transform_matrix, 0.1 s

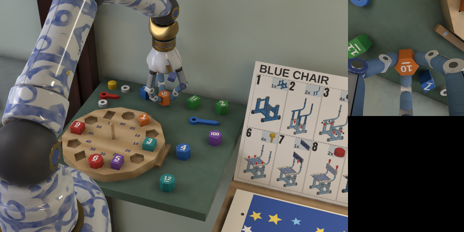R 628 -51 39, 0 1 -100, -2 100 1, 28, tips 0 -22 146, 20 11 146, -18 11 147. Base. Camera -544 -453 935, 75 24 -62, 30 -95 0
matrix: -1.000 -0.016 0.000 0.628 -0.016 1.000 0.007 -0.051 0.000 0.007 -1.000 0.039; gripper: 0.028; thumb: 0.000 -0.022 0.146; index: 0.020 0.011 0.146; middle: -0.018 0.011 0.147
base: 0.000 0.000 0.000

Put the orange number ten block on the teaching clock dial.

matrix: -0.999 0.054 0.001 0.612 0.054 0.999 0.007 -0.034 0.000 0.007 -1.000 0.062; gripper: 0.012; thumb: 0.000 -0.018 0.145; index: 0.016 0.009 0.145; middle: -0.013 0.008 0.145
